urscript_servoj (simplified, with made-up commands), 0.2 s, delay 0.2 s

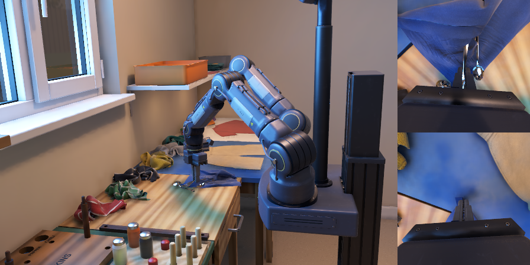R joints 13 43 -2 91 -26 44 -116, 500 -321 785, 0 0 -100, -87 -50 0, 2. L joints -46 71 -12 70 -5 53 94, 461 -152 786, 0 0 -100, -76 65 0, 6. Torso joints 467. Base. Camera 41 1355 1353, 25 -94 -23, -97 -25 -4
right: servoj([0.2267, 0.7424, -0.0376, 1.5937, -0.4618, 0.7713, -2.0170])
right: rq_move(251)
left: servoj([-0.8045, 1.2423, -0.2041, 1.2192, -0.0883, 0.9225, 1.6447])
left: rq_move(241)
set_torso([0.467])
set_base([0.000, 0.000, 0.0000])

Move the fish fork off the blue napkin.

right: servoj([0.2263, 0.7427, -0.0381, 1.5935, -0.4620, 0.7712, -2.0161])
right: rq_move(255)
left: servoj([-0.8032, 1.2276, -0.2187, 1.2239, -0.0823, 0.9300, 1.6692])
left: rq_move(255)
set_base([0.000, 0.000, -0.0002])
